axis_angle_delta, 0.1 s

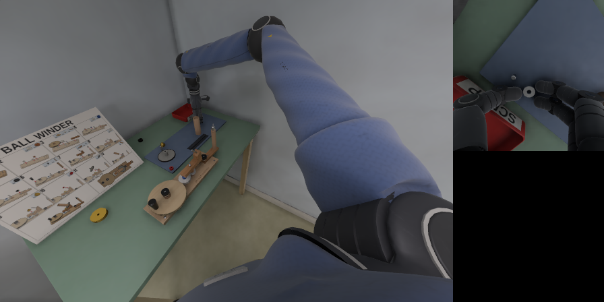R 985 -267 12, 0 0 -100, -96 29 0, 21, tips 0 -23 159, 15 21 160, -15 20 160. Base. Camera 131 -42 577, 63 -32 -71, -45 -89 0

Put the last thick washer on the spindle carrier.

position: 0.0 0.0 -0.1; rotation: 0.48 0.88 0.04 0.1; gripper: 1.1; thumb: 0.0 0.5 0.0; index: 0.0 -0.5 0.0; middle: 0.0 -0.5 0.0
base: 0.0 0.0 0.0
